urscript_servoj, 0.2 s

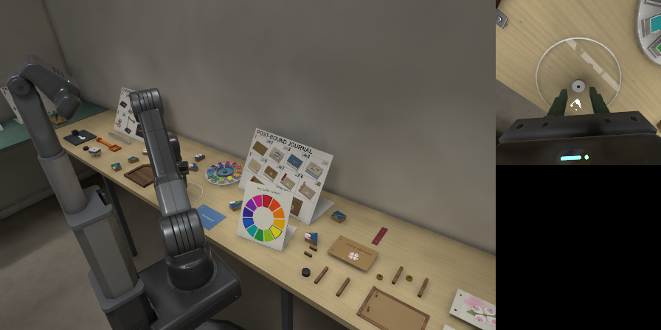R joints -74 54 78 0 48 14, 273 518 53, 0 0 -100, 87 -50 0, 43. Torso joints 460. Base. Camera -181 -726 928, 48 70 -53, 80 -60 -7
servoj([-1.2964, 0.9410, 1.3584, 0.0023, 0.8361, 0.2462])
rq_move(156)
set_torso([0.460])
set_base([0.000, 0.000, 0.0000])

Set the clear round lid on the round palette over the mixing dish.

servoj([-1.2967, 0.9753, 1.3563, 0.0023, 0.8041, 0.2465])
set_base([0.000, 0.000, 0.0001])
